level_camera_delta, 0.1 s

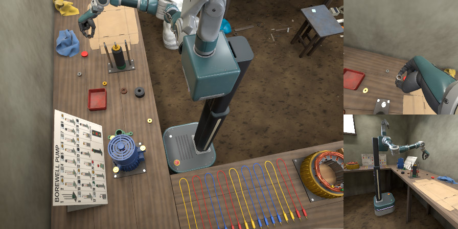R -421 968 933, -1 94 -35, -100 0 3, 5, tips 15 33 124, 16 60 125, 7 45 63, -10 43 56, -22 42 50. Base. Camera 2036, 2 90 43, 100 -3 0

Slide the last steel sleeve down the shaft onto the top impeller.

R544494519500489500495t501513495i502488496m500500500r500500500l500500500 B500500500
